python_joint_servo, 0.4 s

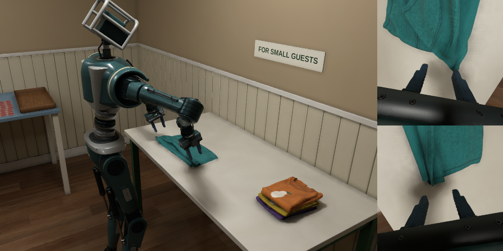R joints 76 63 -118 125 39 -57 -9, 366 -257 85, 32 1 -95, 95 0 32, 49. L joints 55 48 -94 124 35 -78 -6, 362 160 86, 32 1 -95, -95 0 -32, 50. Torso joints 502. Base. Camera -426 -1556 874, 46 80 -38, 86 -50 0
right.servo_j([1.334, 1.106, -2.060, 2.175, 0.674, -0.998, -0.158])
right.gripper.move(0.049)
left.servo_j([0.965, 0.831, -1.639, 2.166, 0.609, -1.357, -0.099])
left.gripper.move(0.050)
torso.move(0.502)
base.move(0.000, 0.000, 0.000)

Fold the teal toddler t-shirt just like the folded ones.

right.servo_j([1.418, 1.100, -2.031, 2.157, 0.897, -1.040, -0.285])
right.gripper.move(0.046)
left.servo_j([1.030, 0.819, -1.582, 2.128, 0.807, -1.390, -0.179])
left.gripper.move(0.047)
